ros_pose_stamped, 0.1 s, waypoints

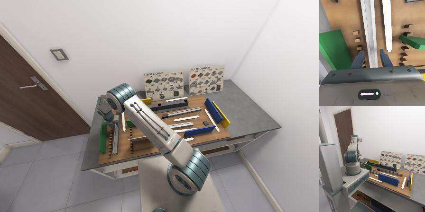R 507 405 81, 0 0 -100, -2 -100 0, 44. Base. Head -11 49. Camera 0 135 854, 64 -13 -76, -20 -98 0
pose: {position: {x: 0.5071, y: 0.4052, z: 0.0808}, orientation: {x: 1.000, y: -0.009, z: 0.002, w: 0.000}}
gripper: {position: 0.0437}
base: {forward: 0.0000, left: 0.0000, turn_left: 0.000}
head: {pan: -0.199, tilt: 0.859}

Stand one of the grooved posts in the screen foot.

pose: {position: {x: 0.5082, y: 0.4052, z: 0.0399}, orientation: {x: 1.000, y: 0.000, z: 0.000, w: 0.000}}
base: {forward: -0.0001, left: 0.0000, turn_left: 0.000}
head: {pan: -0.197, tilt: 0.859}
